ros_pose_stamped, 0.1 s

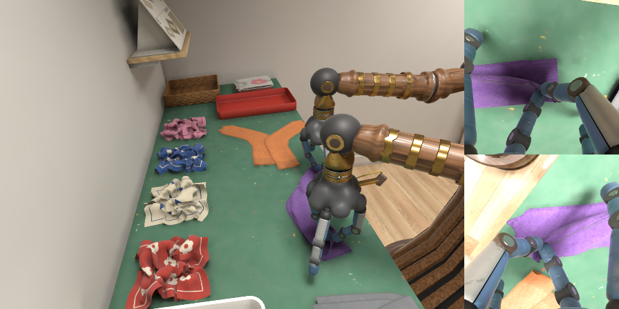R 476 -177 50, 0 0 -100, 100 -6 0, 0, tips 0 -11 177, 116 0 177, 1 6 180, -116 0 177. L 543 118 50, 0 0 -100, -78 62 0, 0, tips 0 12 177, 115 0 177, -2 -5 180, -116 0 177. Base. Camera 769 649 644, -1 -85 -52, -99 7 -10
right_pose: {position: {x: 0.4765, y: -0.1771, z: 0.0497}, orientation: {x: 0.727, y: 0.687, z: 0.000, w: 0.001}}
right_gripper: {position: 0.0000}
right_thumb: {thumb_x: 0.0000, thumb_y: -0.0112, thumb_z: 0.1774}
right_index: {index_x: 0.1160, index_y: 0.0000, index_z: 0.1771}
right_middle: {middle_x: 0.0009, middle_y: 0.0060, middle_z: 0.1796}
right_ring: {ring_x: -0.1159, ring_y: 0.0000, ring_z: 0.1772}
left_pose: {position: {x: 0.5426, y: 0.1182, z: 0.0495}, orientation: {x: -0.434, y: 0.901, z: 0.001, w: 0.000}}
left_gripper: {position: 0.0000}
left_thumb: {thumb_x: 0.0000, thumb_y: 0.0116, thumb_z: 0.1767}
left_index: {index_x: 0.1151, index_y: 0.0000, index_z: 0.1771}
left_middle: {middle_x: -0.0021, middle_y: -0.0052, middle_z: 0.1804}
left_ring: {ring_x: -0.1158, ring_y: 0.0002, ring_z: 0.1774}
base: {forward: 0.0000, left: 0.0000, turn_left: 0.000}

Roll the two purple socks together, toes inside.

right_pose: {position: {x: 0.4695, y: -0.1756, z: 0.0412}, orientation: {x: 0.732, y: 0.681, z: -0.001, w: 0.001}}
right_gripper: {position: 0.0004}
right_thumb: {thumb_x: 0.0000, thumb_y: 0.0155, thumb_z: 0.1581}
right_index: {index_x: 0.1156, index_y: 0.0000, index_z: 0.1773}
right_middle: {middle_x: 0.0002, middle_y: -0.0364, middle_z: 0.1429}
right_ring: {ring_x: -0.1156, ring_y: 0.0000, ring_z: 0.1773}
left_pose: {position: {x: 0.5356, y: 0.1186, z: 0.0408}, orientation: {x: -0.414, y: 0.910, z: 0.001, w: 0.000}}
left_thumb: {thumb_x: 0.0000, thumb_y: -0.0133, thumb_z: 0.1588}
left_index: {index_x: 0.1154, index_y: 0.0000, index_z: 0.1776}
left_middle: {middle_x: -0.0004, middle_y: 0.0384, middle_z: 0.1431}
